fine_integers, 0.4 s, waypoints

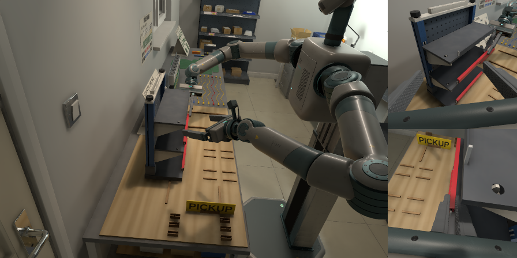R 604 -130 210, 0 76 -65, 100 2 2, 11. L 542 218 356, 61 -69 -39, -70 -70 13, 128. Base. Camera 550 1064 861, 1 -85 -53, -100 -6 7
60368,-12992,20958,-16860,-17288,-8028,1101,54178,21818,35638,21186,-7771,13107,12800,0,0,0

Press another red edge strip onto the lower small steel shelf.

60386,-12916,20382,-16859,-17282,-8035,0,54192,21820,35631,21184,-7767,13099,12800,7,1,2
